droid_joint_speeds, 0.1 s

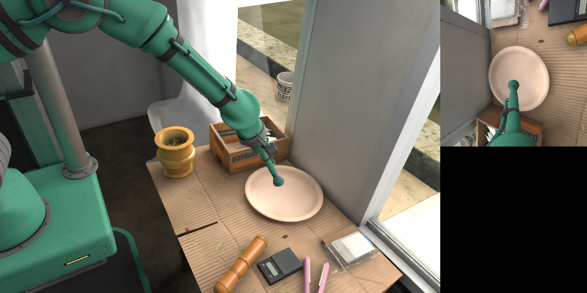R joints -82 18 37 83 -4 18 -112, 151 661 66, 6 44 -90, 16 -89 -42, 40. Torso joints 379. Camera 647 217 704, -70 36 -62, 45 89 0

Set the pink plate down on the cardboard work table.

[0.02, 0.71, -0.39, -0.62, -0.19, 1.06, -0.36, 0.00, 0.000]
